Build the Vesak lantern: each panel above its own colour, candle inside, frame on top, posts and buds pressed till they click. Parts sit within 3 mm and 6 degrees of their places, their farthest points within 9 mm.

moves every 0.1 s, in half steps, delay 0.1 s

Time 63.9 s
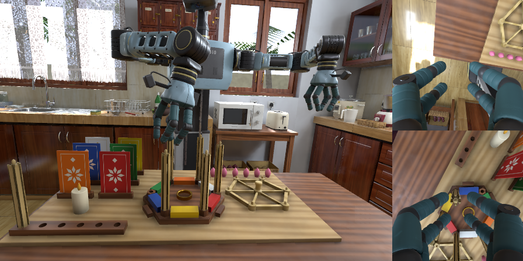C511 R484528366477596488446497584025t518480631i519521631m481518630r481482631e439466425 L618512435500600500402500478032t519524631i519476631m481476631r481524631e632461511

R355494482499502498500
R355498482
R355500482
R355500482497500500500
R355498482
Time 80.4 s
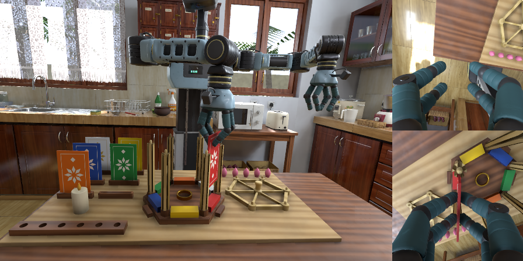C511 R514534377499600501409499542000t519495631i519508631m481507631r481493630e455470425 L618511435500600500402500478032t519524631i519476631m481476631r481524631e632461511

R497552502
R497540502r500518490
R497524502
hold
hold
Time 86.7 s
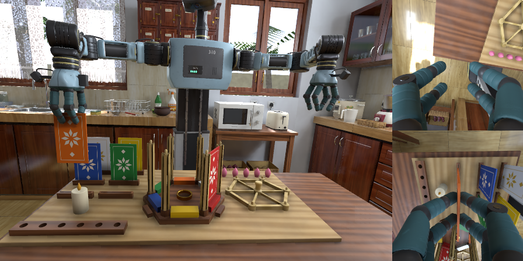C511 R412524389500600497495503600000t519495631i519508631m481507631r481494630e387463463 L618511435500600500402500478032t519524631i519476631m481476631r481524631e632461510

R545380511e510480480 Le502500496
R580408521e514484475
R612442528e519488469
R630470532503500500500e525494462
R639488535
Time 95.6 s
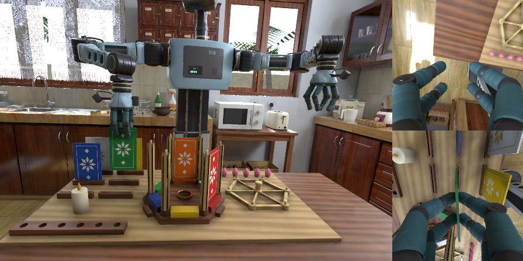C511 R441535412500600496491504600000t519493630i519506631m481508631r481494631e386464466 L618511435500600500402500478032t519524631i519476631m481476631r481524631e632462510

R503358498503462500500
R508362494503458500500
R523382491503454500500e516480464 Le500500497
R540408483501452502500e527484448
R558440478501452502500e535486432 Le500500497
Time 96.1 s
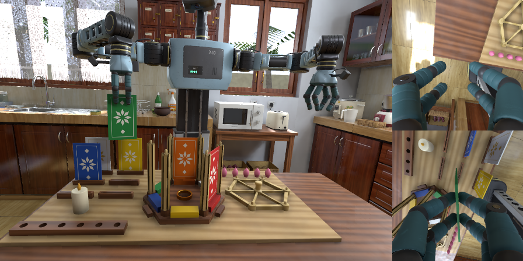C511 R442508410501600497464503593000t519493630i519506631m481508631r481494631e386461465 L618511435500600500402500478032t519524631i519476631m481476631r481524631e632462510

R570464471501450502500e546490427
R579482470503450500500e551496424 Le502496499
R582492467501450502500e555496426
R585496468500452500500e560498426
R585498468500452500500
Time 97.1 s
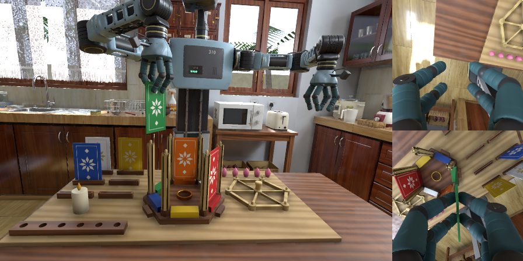C511 R471500399500600500415500553000t519493630i519506631m481508631r481494631e408458438 L618511435500600500402500478032t519524631i519476631m481476631r481524631e632461511

R509512499
hold
hold
hold
R498504501501502502500
R498512501503506500500
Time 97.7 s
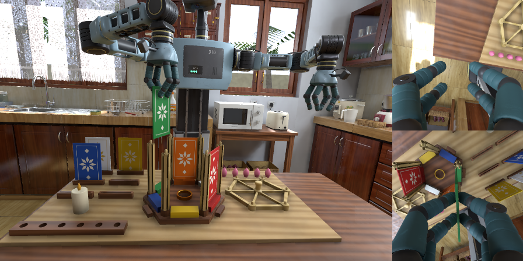C511 R475503397500600500411500546000t519493630i519506631m481508631r481494631e410459436 L618511435500600500402500478032t519524631i519476631m481476631r481524631e632461511

R497520502503506500500
R497526502
R497532502
R497540502
R498558501
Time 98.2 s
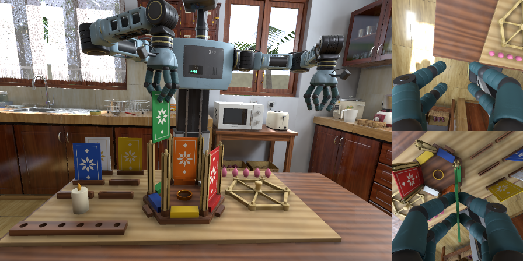C511 R475506397500600501412499548000t519493630i519506631m481508631r481494631e410461436 L618511435500600500402500478032t519524631i519476631m481476631r481524631e632461511

R498580501
R500598503500500500500
R498610504m500479489r500519490
R498612504
R497606502
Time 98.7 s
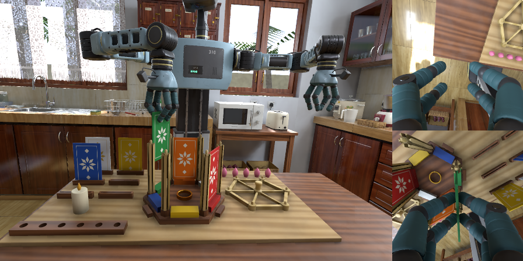C511 R475523397499600502412499548000t519493630i519506631m481508631r481494631e410467436 L618511435500600500402500478032t519524631i519476631m481476631r481524631e632461511

R498588501
R500568503
R500550503
R500538503
R497524502e505502496
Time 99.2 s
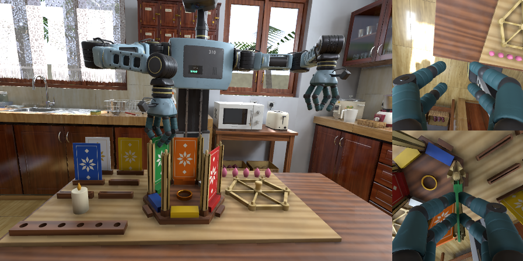C511 R475541397499600502412499548000t519493630i519506631m481508631r481494631e411473437 L618511435500600500402500478032t519524631i519476631m481476631r481524631e632461511

hold
hold
hold
hold
R498500501t500508497i500486493m500484492r500515493
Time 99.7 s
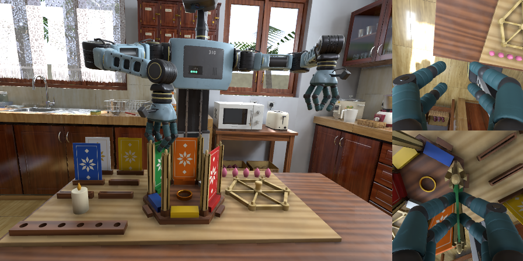C511 R475544397500600501412499548000t519493630i519506631m481508631r481494631e412473437 L618511435500600500402500478032t519524631i519476631m481476631r481524631e632461511

Rt500503499i500495498m500494498r500505498
Rt500499500i500501500m500501500r500499500
R498496501t500497500i500503500m500503500r500497500
R498484501t500495500i500505500m500505500r500495500
R498466501t500490500i500510499m500509499r500489499
R500436503t500493501i500508500m500507500
R494414505500504500500m500504500r500494500
R467416509500516500500i500502500r500498500
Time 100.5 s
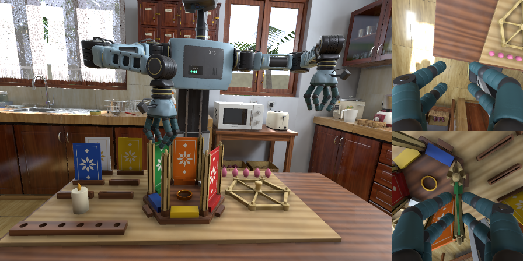C511 R475539397500600501412499548015t519484631i519515631m481516631r481485631e411471437 L618511435500600500402500478032t519524631i519476631m481476631r481524631e632461511

R436434517500528500500
R408462520500540500500
R393482523498546501500
R387494525497550500500
R388498527497550500500
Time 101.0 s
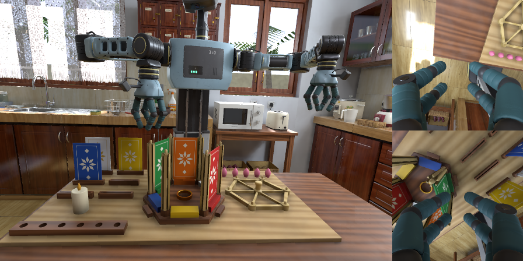C511 R463527399500600500423500564018t519483631i519517631m481517631r481483631e401467444 L618511435500600500402500478032t519524631i519476631m481476631r481524631e632461511

R388498527500550500500
R388498527500550500500
R388500527500550500500
R388500527498550501500
R388500527498550501500
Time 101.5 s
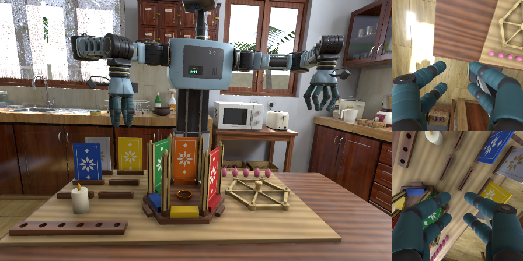C511 R441527404501600499450501587018t519483631i519517631m481517631r481483631e388464461 L618511435500600500402500478032t519524631i519476631m481476631r481524631e632461510

R389500524497550500500
R390510526497550500500
R394524525497548500500
R416554521498540501500
R440580516498528501500
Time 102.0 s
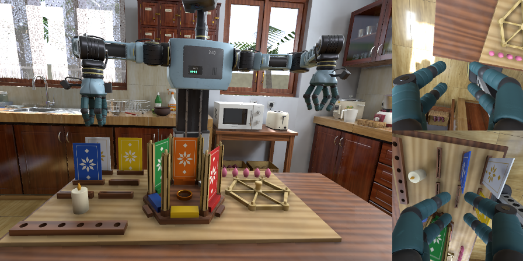C511 R418529408501600497483503598018t519483631i519517631m481517631r481483631e382460477 L618511435500600500402500478032t519524631i519476631m481476631r481524631e632461510

R467598509
R484600505
R495584504
R498564504
R501538504500500500500
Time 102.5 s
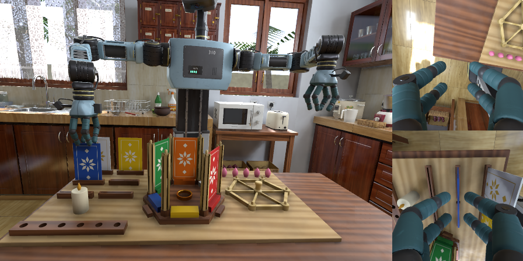C511 R410546410500600497495503600018t519483631i519517631m481517631r481483631e382461477 L618511435500600500402500478032t519524631i519476631m481476631r481524631e632461510

hold
hold
hold
hold
R501500502t500506500i500496500m500495500r500505500
hold
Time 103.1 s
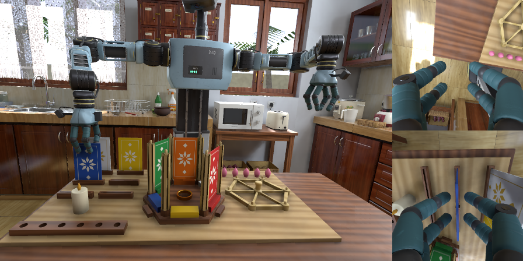C511 R411551410500600497495503600018t519483631i519517631m481517631r481483631e383462475 L618511435500600500402500478032t519524631i519476631m481476631r481524631e632461510

R501500502t500506500i500496500m500495500r500505500
Rt500506500i500496500m500495500r500505500
Rt500506500i500496500m500495500r500505500
Rt500506500i500496500m500495500r500505500
Ri500496500m500495500r500505500
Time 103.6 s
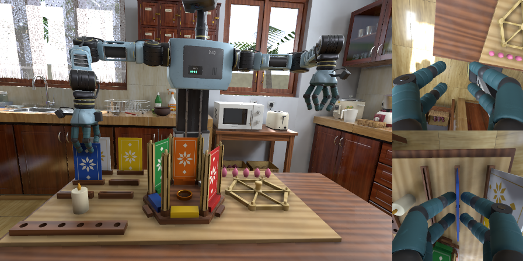C511 R411551410500600497495503600005t519491631i519512631m481511631r481489631e383462475 L618511435500600500402500478032t519524631i519476631m481476631r481524631e632461510

R500496503t500501499i500496500m500499499r500505499
R500482503t500503498i500499499m500497498r500502499
R501464504t500508496i500492496m500489495r500508496
R501442504t500512494i500485492m500482491r500515492
R500422503500502500500t500514493i500481490m500479489r500518490
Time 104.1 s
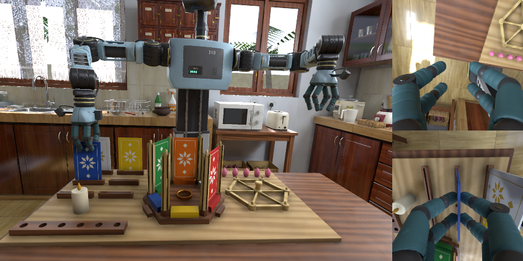C511 R411549410500600497495503600000t519494631i519510631m481509631r481493631e382462476 L618511435500600500402500478032t519524631i519476631m481476631r481524631e632461510

R501398502500512500500
R502376499500524500500i500482491m500481490e493492525
R500362497503532500500t500512494
R500354497503538500500
R506354495502540499500
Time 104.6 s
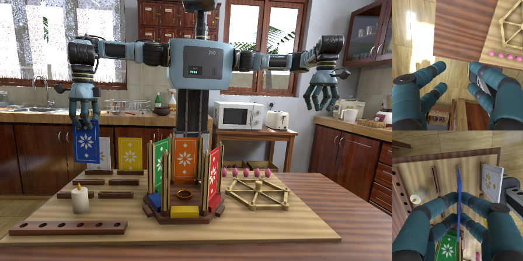C511 R411529410500600497505503600000t519495630i519509630m481508631r481494630e381459481 L618511435500600500402500478032t519524631i519476631m481476631r481524631e632462510

R516358491502542499500
R544382475502544499500
R575412460502546499500
R603448445503546500500e533508389
R622474436502544499500e546504380 Le502494499
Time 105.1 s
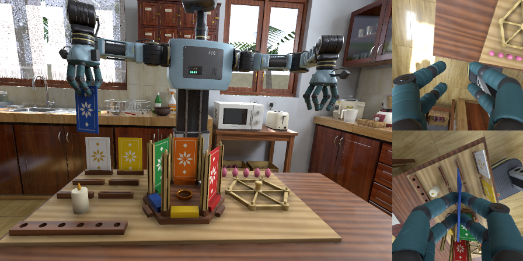C511 R416503407499600498533503594000t519495630i519509630m481508631r481494630e382459476 L618511435500600500402500478032t519524631i519476631m481476631r481524631e632462510

R631490435502540499500e558502379 Le502496499
R632496436502540499500
R632496436500540500500
R632498436499540498500
R632500433499538498500
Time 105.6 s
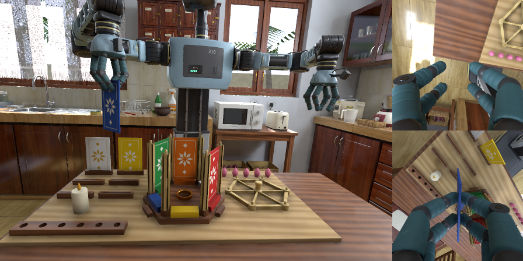C511 R441500393499600500559501580000t519495630i519509630m481508631r481494630e394460452 L618511435500600500402500478032t519524631i519476631m481476631r481524631e632461510

R632500433499538498500
R631500435499538498500e612492416 Le502500496
R624502439499538498500
R597512454499530498500
R565520470499520498500
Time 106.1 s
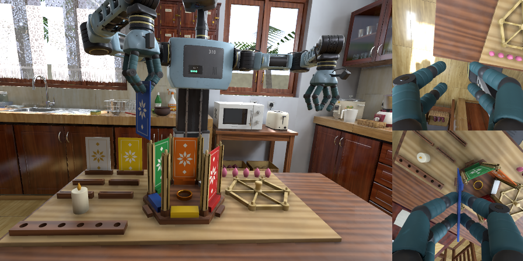C511 R468500380499600501579500562000t519495630i519509630m481508631r481494630e415460433 L618511435500600500402500478032t519524631i519476631m481476631r481524631e632461511

R533520484
hold
R502506499
hold
hold
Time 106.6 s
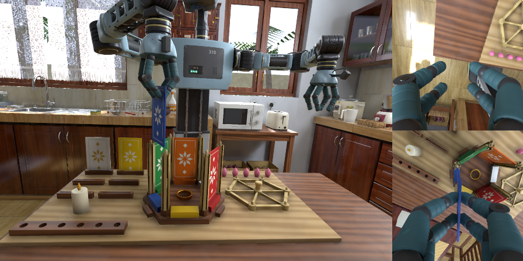C511 R476503376500600501584500555000t519495630i519509630m481508631r481494630e423460429 L618511435500600500402500478032t519524631i519476631m481476631r481524631e632461511

hold
R497504500499498498500
R496510498499496498500
R496518498499494498500t500511495i500481490r500518490
R496526498
R496532501
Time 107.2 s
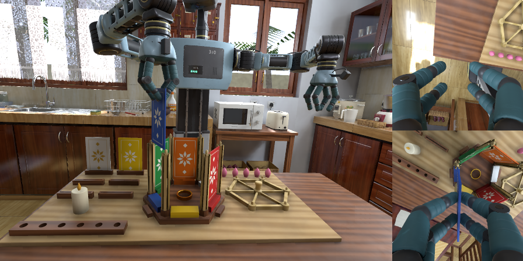C511 R476505375501600500583499556000t519495630i519509630m481508631r481494630e423461429 L618511435500600500402500478032t519524631i519476631m481476631r481524631e632461511

R497540502
R498558504
R500580503
R498598501
R498610501
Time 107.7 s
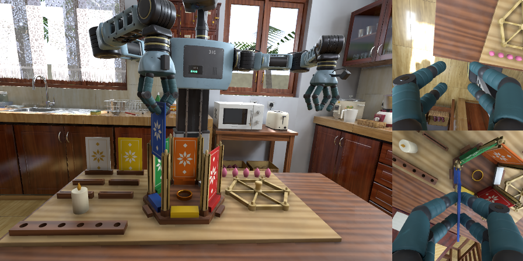C511 R476513375501600500582499557000t519495631i519509630m481508631r481494630e422465430 L618511435500600500402500478032t519524631i519476631m481476631r481524631e632461511

R497612502
R498608504
R498590504
R498568504
R498550504
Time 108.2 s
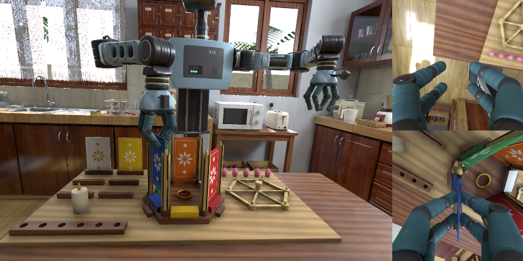C511 R476536375501600500582499557000t519495631i519509630m481508631r481494630e423473430 L618511435500600500402500478032t519524631i519476631m481476631r481524631e632461511

R500536503
R500524503
hold
hold
hold
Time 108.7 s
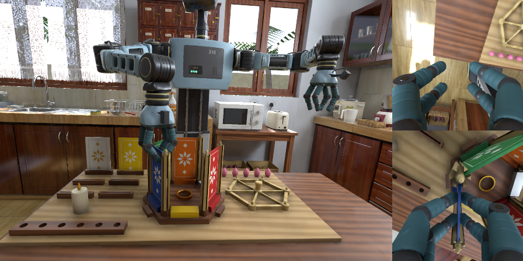C511 R476543375501600500582499557000t519495631i519509630m481508631r481494630e424476431 L618511435500600500402500478032t519524631i519476631m481476631r481524631e632461511

Rt500506498i500490496m500490496r500509496
R498500501t501500500i500501500m500501500r500500501
Rt500498500i500502500m500502500r500498500
R498498501t500496500i500504500m500504500r500496500
R498486501t499489500i500509500m500509500r500491500
R498466501t500489500i500510500m500509500r500490500
R497436502t500493500i500505500m500505500r500493500
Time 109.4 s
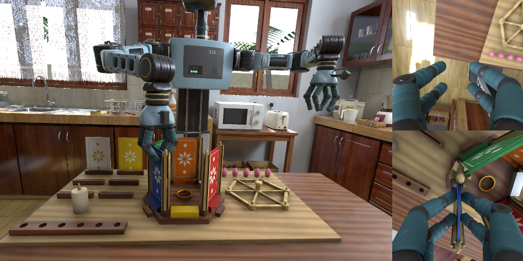C511 R476544375501600500582499557004t519492631i519512631m481511631r481491631e424476431 L618511435500600500402500478032t519524631i519476631m481476631r481524631e632461511

R495416506500498500500i500500501
R485418523500486500500i500498500
R471432541500472500500
R458458558500462500500
R449478566498454501500
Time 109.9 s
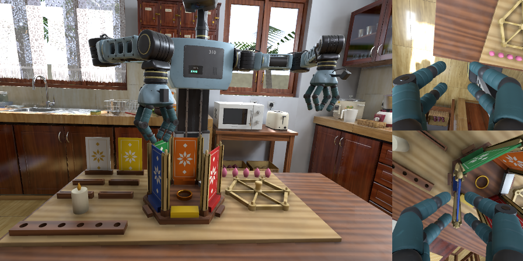C511 R474530377501600499579500562018t519483631i519517631m481517631r481483631e419471432 L618511435500600500402500478032t519524631i519476631m481476631r481524631e632461511

R447492570498452501500
R449498572500450503500
R449500572501450502500
R449502572501450502500
R447502573501450502500
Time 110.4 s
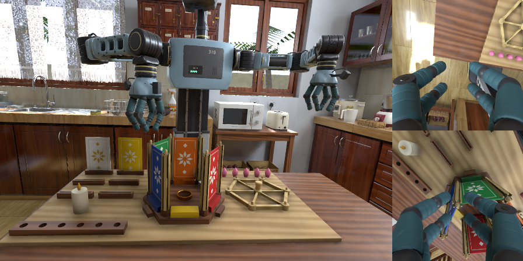C511 R464527390500600498555502584018t519483631i519517631m481517631r481483631e405469441 L618511435500600500402500478032t519524631i519476631m481476631r481524631e632461511

R447502573498450501500
R447500573498450501500
R447500573498450501500
R446504579501452502500
R445510587501452502500
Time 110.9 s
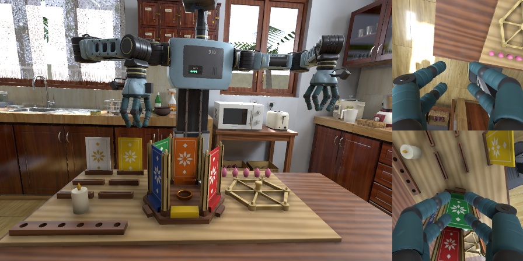C511 R454527404500600496523503597018t519483631i519517631m481517631r481483631e393466453 L618511435500600500402500478032t519524631i519476631m481476631r481524631e632461511

R444524600501460502500
R446540609501470502500
R452560611501482502500
R461572603
R474584573
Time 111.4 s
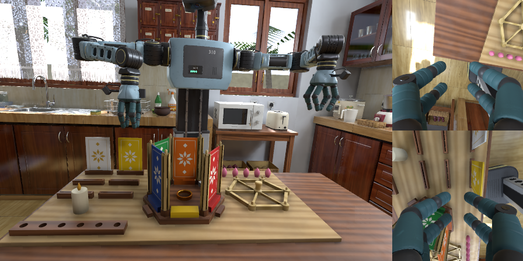C511 R443533423500600496497504600018t519483631i519517631m481517631r481483631e384462472 L618511435500600500402500478032t519524631i519476631m481476631r481524631e632461510

R486588542
R493578518
R498560507
R498536504
hold
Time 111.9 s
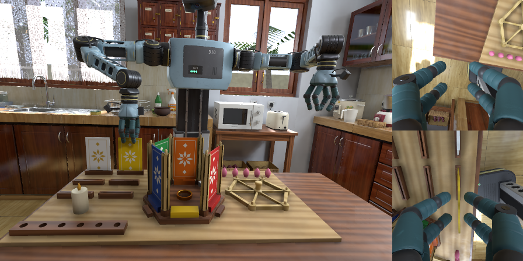C511 R440549432500600497496503600018t519483631i519517631m481517631r481483631e383462475 L618511435500600500402500478032t519524631i519476631m481476631r481524631e632461510

hold
hold
hold
hold
hold
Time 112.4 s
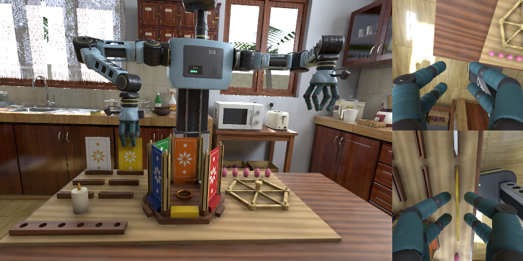C511 R440551433500600497496503600018t519483631i519517631m481517631r481483631e383463474 L618511435500600500402500478032t519524631i519476631m481476631r481524631e632461510

R501500502t500505500i500496500m500495500r500505500
R501502502500498500500
Rt500505500i500496500m500495500r500505500
Rt500505500i500496500m500495500r500505500
Rt500505500i500496500m500495500r500505500
Rt500505500i500496500m500495500r500505500
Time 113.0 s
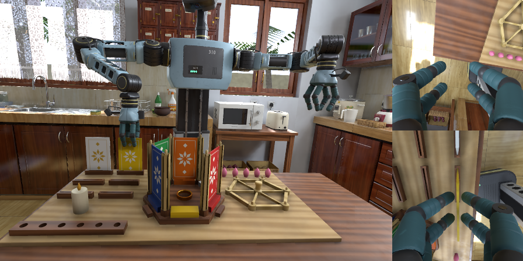C511 R440551433500600497495503600008t519489631i519513631m481512631r481488631e383463474 L618511435500600500402500478032t519524631i519476631m481476631r481524631e632461510

Rt500505500i500496500m500495500r500505500
R500496503t500501500i500496500m500499500r500505500
R500482503t500501499i500499500m500498499r500501499
R500462503t500506497i500493496m500490495r500508496
R498438501t500511494i500486492m500483491r500514492
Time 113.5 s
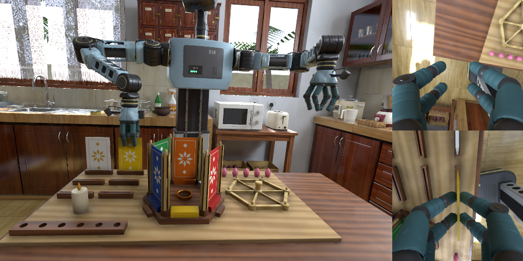C511 R440551433500600497495503600001t519492632i519509631m481509632r481493632e383463474 L618511435500600500402500478032t519524631i519476631m481476631r481524631e632461510

R500420497t500513493i500482490m500479489r500519489
R505398479t500512494r500518490
R508382460m500481490
R510372443
R511368437502500499500
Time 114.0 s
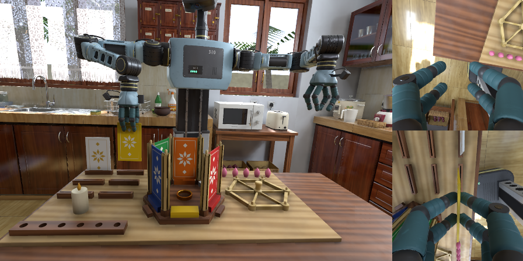C511 R440534430500600497495503600000t519495630i519508630m481507631r481494630e382459477 L618511435500600500402500478032t519524631i519476631m481476631r481524631e632461510

R513366433
R518366433
R533380424
R554400414
R577434405503500500500
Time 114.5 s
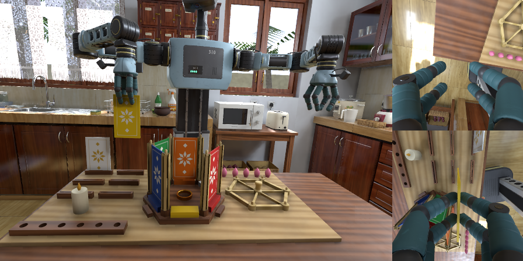C511 R443508416500600497495503600000t519495630i519508630m481507631r481494630e385460467 L618511435500600500402500478032t519524631i519476631m481476631r481524631e632461510

R596464401
R606484398e597490378
R613494400e604480392
R612496399
R611498402498500501500
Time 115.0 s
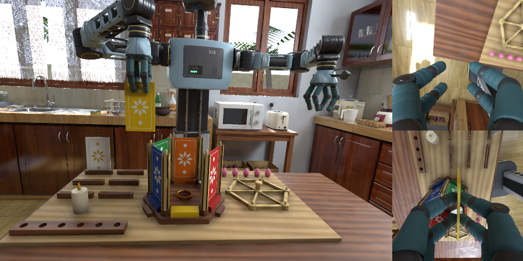C511 R459500398500600500495500600000t519495630i519508630m481507631r481494630e402462443 L618511435500600500402500478032t519524631i519476631m481476631r481524631e632461510

R611500402
R612500399
R610500400
R607502405497500500500
R583512427
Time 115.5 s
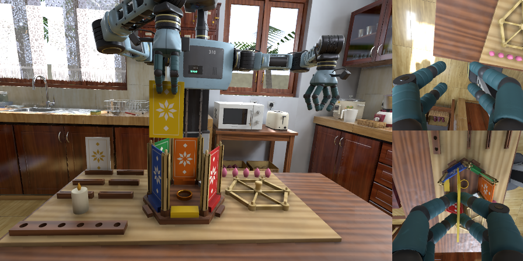C511 R484500376500600501495499600000t519495630i519508630m481507631r481494630e429459427 L618511435500600500402500478032t519524631i519476631m481476631r481524631e632461511

R556524452497500500500
R530522476
hold
R500506497
hold
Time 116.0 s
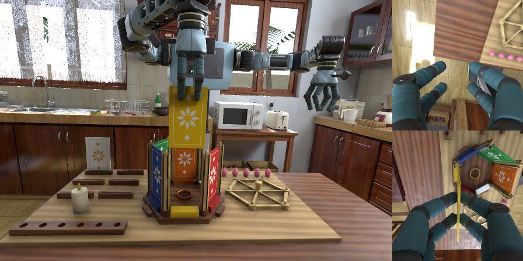C511 R496503366500600501495499600000t519495630i519508630m481507631r481494630e447458424 L618512435500600500402500478032t519524631i519476631m481476631r481524631e632461511

hold
hold
R500506503499498498500
R498512501500496497500
R498520501500494497500
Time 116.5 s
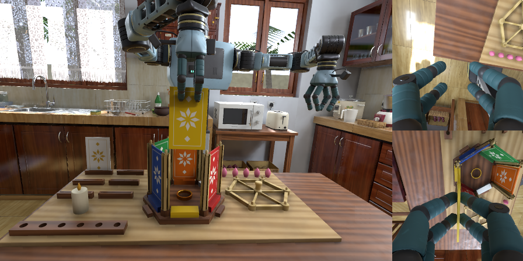C511 R496503365500600500495500600000t519495630i519508630m481507631r481494630e447459424 L618511435500600500402500478032t519524631i519476631m481476631r481524631e632461511

R497526502500496497500t500510495i500482491r500518490
R497530502
R497538502
R497556502
R498578501
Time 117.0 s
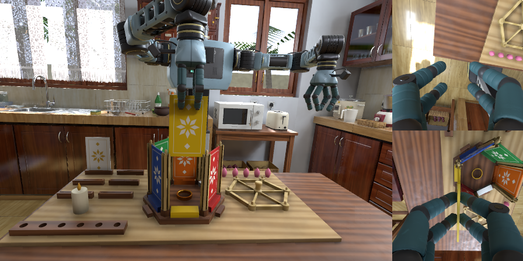C511 R496509365501600500492500600000t519494630i519508630m481507631r481494630e447461424 L618511435500600500402500478032t519524631i519476631m481476631r481524631e632461511

R500596503
R500610503
R498614504
R498612504
R498594504
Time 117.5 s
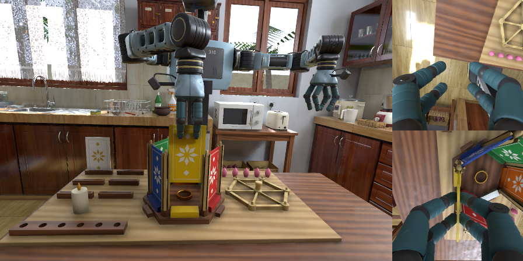C511 R496528365501600501492500600000t519494630i519508630m481507631r481494630e447469425 L618511435500600500402500478032t519524631i519476631m481476631r481524631e632461511

R500572503
R498552501
R500540503
R500526503
hold
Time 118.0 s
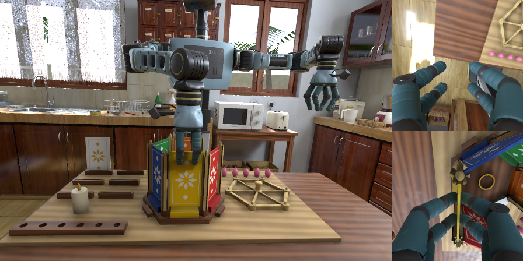C511 R496543365501600500492500600000t519494630i519508630m481507631r481494630e450476426 L618511435500600500402500478032t519524631i519476631m481476631r481524631e632461511

hold
hold
hold
R498504501t500508497i500486493m500485493r500514493
R497502502t500503499i500495498m500495498r500505498
Rt500499500i500501500m500501500r500499500
